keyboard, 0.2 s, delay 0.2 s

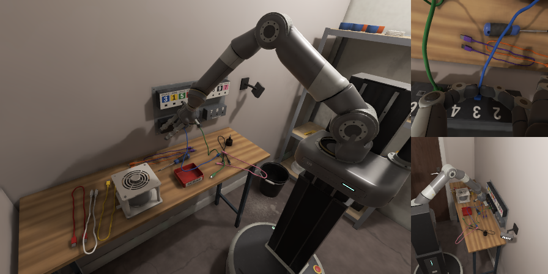R -87 580 960, -28 90 33, -76 0 -65, 1, tips 0 -14 157, 30 124 157, 0 10 159, -30 124 158. Base. Camera 1562, 4 55 84, 100 -7 0

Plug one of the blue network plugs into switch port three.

> d2 r1 s2 z3 thumb 0 -6 1 index 0 -1 2 middle 0 9 2 ring 0 -2 2
